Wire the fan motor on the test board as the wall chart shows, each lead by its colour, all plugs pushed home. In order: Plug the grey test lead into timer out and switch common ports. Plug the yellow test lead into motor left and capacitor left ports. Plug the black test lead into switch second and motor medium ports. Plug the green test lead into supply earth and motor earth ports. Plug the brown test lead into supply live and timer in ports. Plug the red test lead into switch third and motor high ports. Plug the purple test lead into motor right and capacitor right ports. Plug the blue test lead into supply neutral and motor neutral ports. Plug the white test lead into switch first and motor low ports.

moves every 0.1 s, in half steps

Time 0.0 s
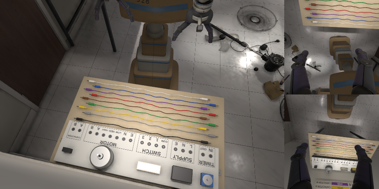C563 R466626405500600500599500489126t500426646i500574647e454571460 L546640386500600500401500511126t500575646i500426647e572575437

R499498504 L500498503
hold
hold
hold
hold
hold
R500500503
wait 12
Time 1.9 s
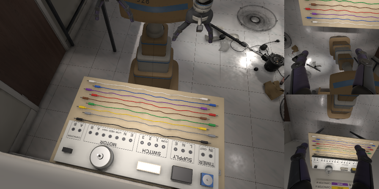C563 R466626405500600500599500489126t500426646i500574647e455571460 L546640386500600500401500511126t500575646i500426647e572575437

R499494504e500496497 L499494504
R499480504e499482501 L500480506e499480507
R502464504e497466503 L500464506e499460513
R502452504e503458503 L502452504e496452513
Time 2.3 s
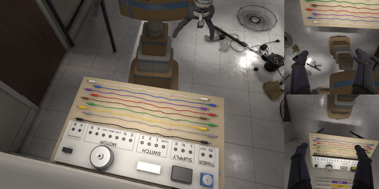C563 R466621405500600500599500489126t500426646i500574647e454566461 L546634386500600500401500511126t500575646i500426647e572570439

R499446504e510458504 L500446503e491452513
R500450503e510462501 L500448503e492456509
R500454503e504462498 L500454503e496458504
R499460501e498462496 L500460500e500458503
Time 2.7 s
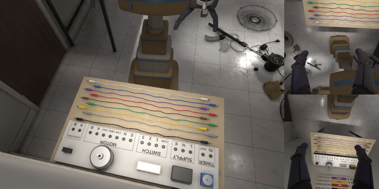C563 R466611405500600500599500489126t500426646i500574647e456557462 L546624386500600500401500511126t500575646i500426647e571560442

R499458501e497460497 L500458503e500456503
R500460503e496460496 L499458504e500456503
R499470504e487462493 L500470503e506462497
R499484504e488476492 L500484503e504478493
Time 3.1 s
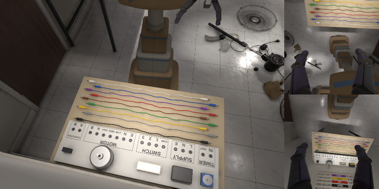C563 R466603405500600500599500489126t500426646i500574647e454547462 L546617386500600500401500511126t500575646i500426647e572550443

R500496503
hold
hold
hold
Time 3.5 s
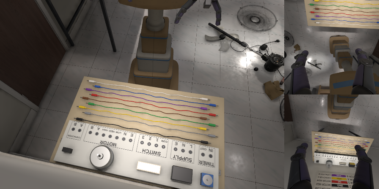C563 R466604404500600500599500489126t500426646i500574647e453546462 L546617386500600500401500511126t500575646i500426647e572549442

R492512503497502500500t500504500i500496500 L504508501500484500500t500496500i500505500
R484526499497504500500t500512500i500488500e457500490 L508520497503466500500t500488500i500512500
R480532495497506500500 L508528494504460501500t500488500i500512500
R480532495496506502500t500510499i500490499 L508528494503458500500t500490500i500511500
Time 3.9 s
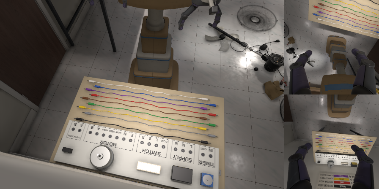C563 R462609403500600498599500486108t500437646i500562647e446546461 L547622385499600502401499488108t500563646i500438647e574551439

R480534495494506500500t500507500i500490500 L513528495503456500500t500493500i500511500
R481536496494506500500t500506500i500489500 L513528495504454501500t500495500i500511500
R479538497494506500500t500505500i500488500 L513532495504452501500t500495500i500511500
R477540495496508502500t500506500i500489499 L513534495504450501500t500494500i500511499
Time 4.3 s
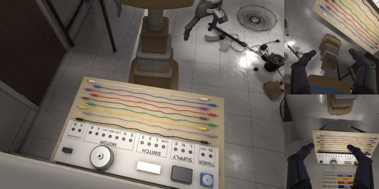C563 R458618401499600495598500481088t500445646i500550647e435549457 L550629383497600505412500453088t500556646i500450647e578555433

R476542494496508502500t500507500i500489494 L514536494503446503500t500493500i500511494
R476544494494508500500t500508500i500488489 L515538492503444503500t500492499i500512489
R473548494494508500500t500508499i500487485 L517540494503442503500t500492499i500513485
R471550493494508500500t500508496i500488489 L517542494502436504500t500492496i500511489
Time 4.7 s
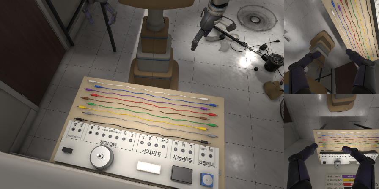C563 R452629399498600492597500475062t500454646i500533634e426553454 L553638381493600505440500420062t500546646i500467634e586561427

R471552493493508502500t500508493i500489494 L517544494503434506500t500492493i500510494
R471554493493510502500t500508490i500490498 L518546492503432506500t500492490i500510498
R470556491494510503500t500512488i500495500 L519546491500430506500t500488488
R468556490494510503500t500510491i500495500 L519548491500428506500t500490491
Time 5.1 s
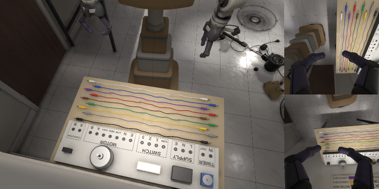C563 R446641396496599488595500468039t500467633i500523631e418559450 L557649378487599501487500401039t500533633i500477631e597570423

R468556490493510502500t500508495i500495500 L518548492499430507500t500492495i500505500
R467560491493510502500t500505498 L518550492499426507500t500494498
R467558491493508502500t500505499 L518548492499426507500t500495499
R467556491493510502500t500505500 L518548492497428506500t500495500
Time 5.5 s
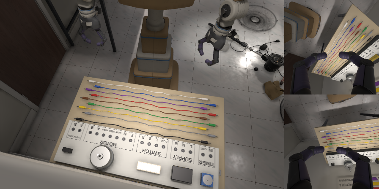C563 R439655393493598484592500461027t500475630i500519631e412567447 L561660375484598492541500409027t500525630i500481631e608580421

R470556491492510503500t500504499i500498499 L515546492496430507500t500496500i500502499
R470554491493508505500t500508497i500490495e477550478 L515546492495432506500t500492497i500510495
R469554493494508503500t500502500i500499500 L517546494496432504500t500500499i500502499
R471550493494510503500t500505499i500492497 L514542494496436504500t500495498i500507497
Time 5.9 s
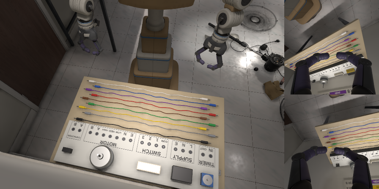C563 R432667391490598480589500455017t500481629i500514629e407576443 L564671373487597482581500441017t500520628i500487628e613588420

R473548494494508503500t500500502i500505503 L511538494494438503500t500500502i500495503
R474546492494508503500 L514538494494440503500
R476542494494508503500i500506502e485546489 L513536495496446502500e487522488
R479540494496506502500 L513534495496450502500i500497501e481516488
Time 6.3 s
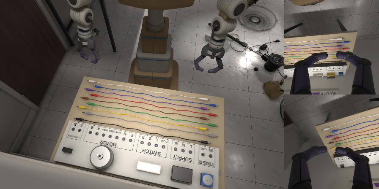C563 R427678389487597478586500450020t500481630i500518631e405584441 L567680371495597474598500480020t500519630i500483631e613594418

R477540495496506502500e488542492 L510532495494450500500
R479538494494506503500e487544493 L510530495494452500500
R480536495494506503500 L510528495496454499500
R481532496496506502500 L510528495496456499500
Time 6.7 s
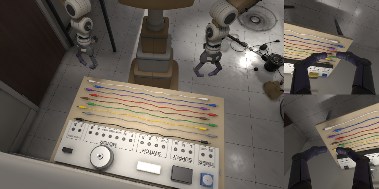C563 R422686387484596476584500446021t500481630i500518630e402592439 L570687369505596471599500516021t500519630i500482631e609598415

R483530495496506502500 L510526495496458499500
R484528496496506502500 L508524497497464500500
R490516499 L504514498497478500500
hold
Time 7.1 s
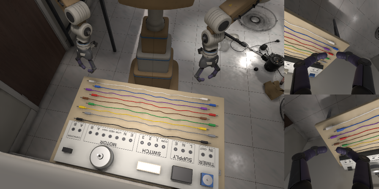C563 R419691385483595474582500443021t500481630i500518630e401597439 L571691368511595471593500537021t500519630i500482631e605602413

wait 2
L502498504500500500500
hold
R502496504
L501496501
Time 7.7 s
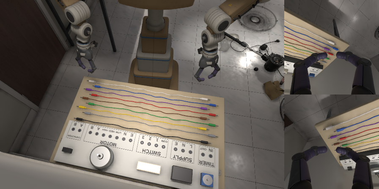C563 R419691386483595474582500443021t500481630i500518630e401597439 L571691368511595471593500536021t500519630i500482631e605602413

hold
hold
hold
B501501500
B506502499
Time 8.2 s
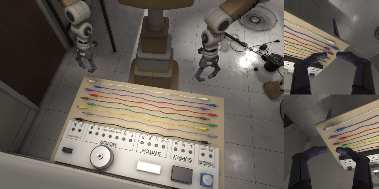C563 R419691385483595474582499443021t500481630i500518630e401597439 L571691367511595471593500536021t500519630i500482631e605602413

R501496501 B512504497
B518506496
B523509495
B528510494
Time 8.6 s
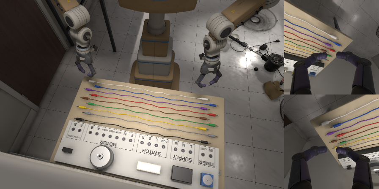C563 R420691377482595474582500442021t500481630i500518630e403597432 L572691358511595471594500535021t500519630i500482631e605602404

B533512493
B537513493
B539514492
B540514492
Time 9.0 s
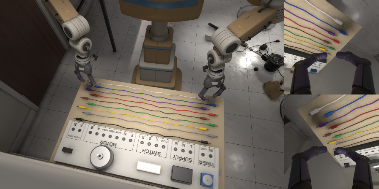C563 R421691363482595475580500440021t500481630i500518630e405597419 L572691339510595471594500533021t500519630i500482631e607602386

B541515492
B539514492
B537513492
B537513492
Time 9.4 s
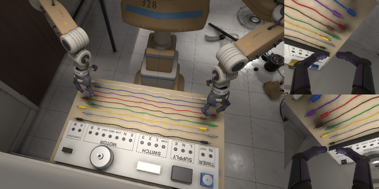C563 R422691348481595475579500438021t500481630i500518630e407596404 L573691321509595470595500531021t500519630i500482631e609602366

B532512493
L500498503 B528510495
B523508496
R500496506 B517506496
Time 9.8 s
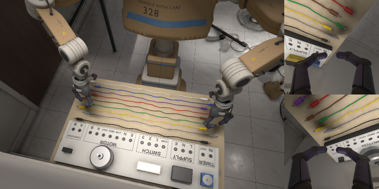C563 R422691337481595476578500437021t500481630i500518630e408596393 L573691308509595470596500529021t500519630i500482631e610602352

B511504497
hold
hold
hold
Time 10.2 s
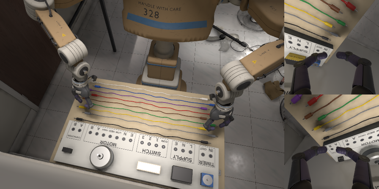C563 R422691336481595476577500437021t500481630i500518630e408596391 L572691306509595470596500529021t500519630i500482631e610602348

R492508503497520506500 L514506499496480496500
R486522503493538510500 L527518495490458493500e464510491
R487538502493546513500 L528532493487450491500e449512491
R489546503492546514500 L525542493487450491500
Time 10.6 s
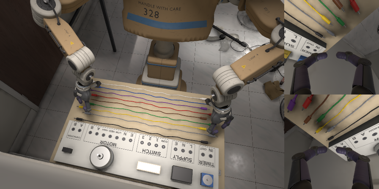C563 R419697336467592479557502418021t500481630i500518630e413601386 L578697305523592468583498556021t500519630i500482631e604603347

R492550506492546514500 L521550495487450491500
R496550504491546513500 L517552499487452491500
R497550503491544513500 L511550500487454491500
R497542503493538513500 L507544501488460492500
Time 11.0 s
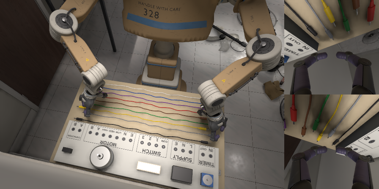C563 R417709337453587487527500404021t500481630i500518630e424612379 L581708304540587472558500581021t500519630i500482631e591614346

R500528503495526509500 L503530503494474495500
R503512503496512504500 L500514503497486497500
R502502504499504501500 L502504504
hold
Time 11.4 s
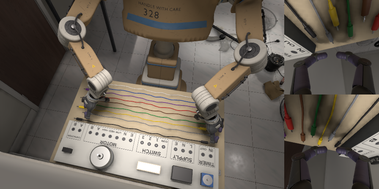C563 R417712337450586490518499402021t500481630i500518630e430618378 L582712304544586474550500587021t500519630i500482631e585620347

hold
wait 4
L502494504
hold
hold
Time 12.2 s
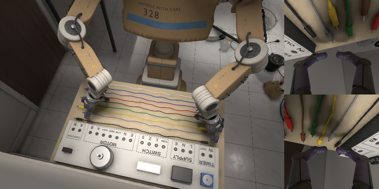C563 R417712337450586490518499402021t500481630i500518630e430618378 L582711304544586474550500586021t500519630i500482631e585620347

hold
R500522503497496509500 L500522506495496493500
R503546503496494516500 L499548507491492486500
R503550503498494517500 L499550507491494486500
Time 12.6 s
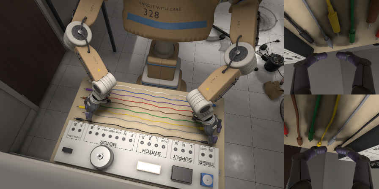C563 R417718337444582488521500402021t500481630i500518630e434622377 L582718304551582473547500588021t500519630i500482631e579626349

R503536503498498514500 L499536504492498488500
R503518503 L499520504
R502508504 L497508506
L490500507
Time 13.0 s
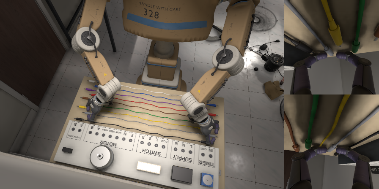C563 R417723337440579487521500402021t500481630i500518630e439629377 L581723304554579471547500588021t500519630i500482631e572633353

L483498506
R500500503 L482500508
R500502503 L485502508
L490502507
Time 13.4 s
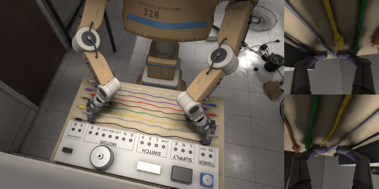C563 R417723337440579487521500402020t500481630i500518630e440629377 L577723305554579471547501588021t500519630i500482631e568634354

R501500501
hold
hold
Li500499500
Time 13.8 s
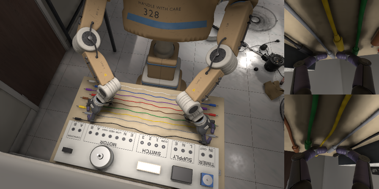C563 R417723337440579487521500402021t500481630i500518630e440630377 L577723305554579471547500588020t500519630i500482631e568634355

hold
hold
Rt500506500i500495500 Lt500495500i500505500
hold
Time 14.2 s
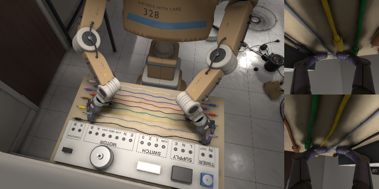C563 R417723337440579487521500402016t500483630i500517630e440630377 L577723305554579471547500588017t500517630i500483630e568635355

hold
Rt500503500i500495500 Lt500497500i500505500
Rt500498500i500499500 Li500502500
Rt500506496i500488494 Lt500499498i500505497
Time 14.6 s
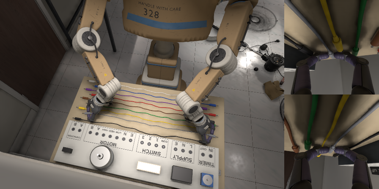C563 R417723337440579487521500402011t500485629i500513630e440629377 L577723305554579471547500588011t500514630i500487631e568635355

Rt500514491i500478485 Lt500492494i500516490
R502498504t500519488i500473479 Lt500485489i500525481
Ri500474481 Lt500487492i500519488
Lt500489494i500515492
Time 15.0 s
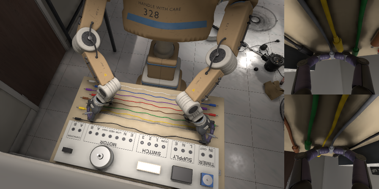C563 R417723337440579487521500402007t500487629i500511629e440629377 L577724305554579471547500588008t500513629i500489629e568635355

Rt500519487i500473480 Lt500492496i500511495
hold
Li500512494
hold
R504476501495504493500e490476496 L503476503499496507500
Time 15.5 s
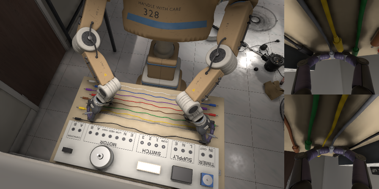C563 R417723337440579487521500402007t500487630i500511629e440629377 L577723305554579471547500588007t500513629i500489629e568635355

R508436500489512479500 L502434504498490523500
R511414497483520468500t500518487i500474481 L500412503499484537500t500490494i500514493
R518424495480524460500t500519486i500472479 L501422499500482544500t500488492i500517490
R522438493480526457500 L501438496500480547500t500486491i500520488
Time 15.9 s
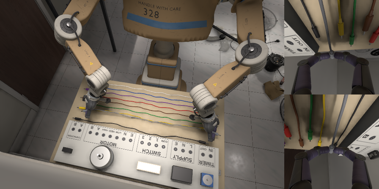C563 R420710335456589484507485401007t500487630i500511630e425615380 L576709305537589474536512592007t500513629i500489630e588619347

R528448490480526457500 L501448496499478548500t500484489i500522485
R539450484479526456500i500472478 L501450493499478548500t500482488i500525483
R556448478479526456500e460478526 L498448493500478550500t500481486i500527479
R574450476479526456500e475486518 L495450493499478548500
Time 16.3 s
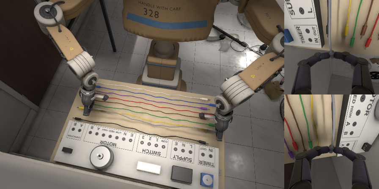C563 R430699332482595475481472406007t500487630i500511630e412609386 L575699303508597477515522596007t500512630i500489630e610613348

R591452473479526456500e485496510 L494454492498480550500
R601460471480524457500e494506503 L491460492499480548500
R606466468480524457500 L488466492499480545500
R608470466480522460500 L487470491499482543500
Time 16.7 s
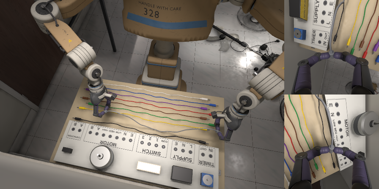C563 R452691324507592462455469416007t500487630i500511630e411609388 L572691301478594474492525597007t500512630i500489630e626613355

R609476465482520464500 L487476491499484543500
R612480465483520465500e532564483 L484480491499484540500
R610482463482520467500e536588487 L484484491499484537500
R607486461483518468500e549592488 L483486487497484535500t500483487i500525481
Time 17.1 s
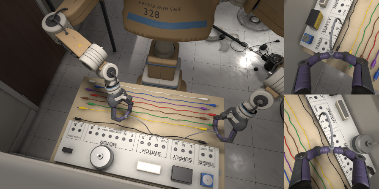C563 R477686316523583449435474429007t500487630i500511630e417621384 L569687298456584469473521594007t500512630i500489630e635617360

R607488458483518471500e563590491 L481488482498486534500t500482486i500527479
R609492453483518471500e575592496 L481490479498486531500
R606496448483516471500e584586501 L479494475498486531500i500526480
R596502444483516474500e588578508 L478500468498488531500t500484488i500524483
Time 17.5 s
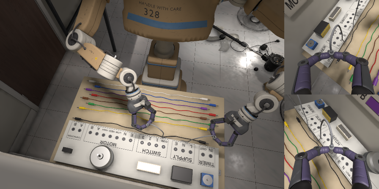C563 R501684305533571438422483440007t500487630i500511630e433639383 L564685292441572463459513590007t500512630i500489630e638622363

R591512437482518472500e594564511 L476510458497488533500
R571532441485516475500e582542511 L479530458498488528500t500482487i500526480
R539558455486512479500e563528509 L485560467498490520500t500482486i500527479
R512564475490508488500 L491564481496492513500
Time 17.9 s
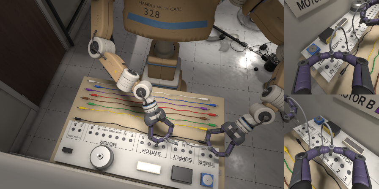C563 R516692292537559428413494451006t500488630i500511630e450649385 L560692283431558457450504586007t500512630i500489630e632631362

R500542489491504495500 L494544492
R499520499 L497522497497498503500
R499504501i500473479 Lt500484488i500524483
Rt500515489i500477484 Lt500487491i500519487
